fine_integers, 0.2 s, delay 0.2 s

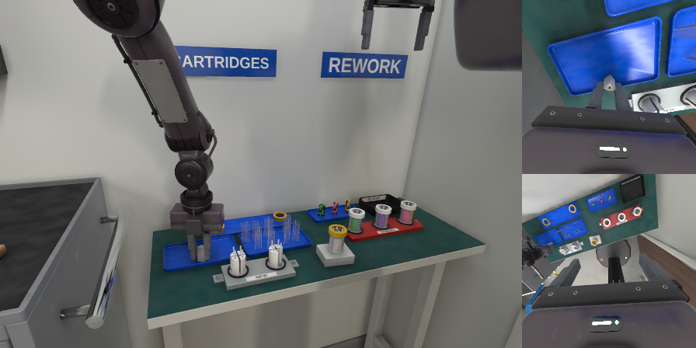R 443 30 496, 0 0 -100, 0 -100 0, 110. L 359 458 32, 0 0 -100, -8 -100 0, 20. Base. Camera -216 367 439, 94 -8 -34, -8 -100 2
44317,2987,49611,31395,-3,-24,11000,35928,45825,3167,31365,-1194,10,2042,0,0,0

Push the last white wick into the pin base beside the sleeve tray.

44309,3004,49605,31396,-3,-38,11000,35872,45778,5445,31364,-1199,10,1798,0,-2,2
